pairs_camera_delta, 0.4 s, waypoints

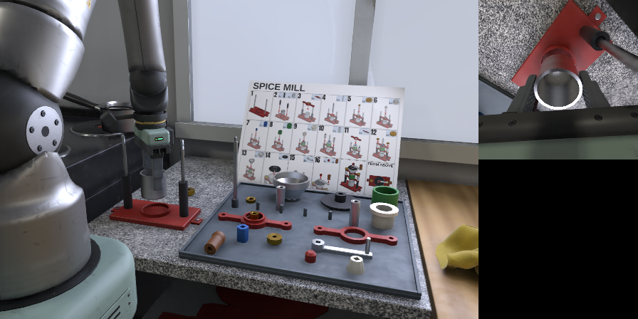R -190 45 927, -2 95 30, -47 -27 84, 56. Camera 414, 1 -95 -30

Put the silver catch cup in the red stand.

position x=+0 y=+18 z=+6 rotation rx=+0.3 ry=+0.0 rz=-0.1 grip=-10
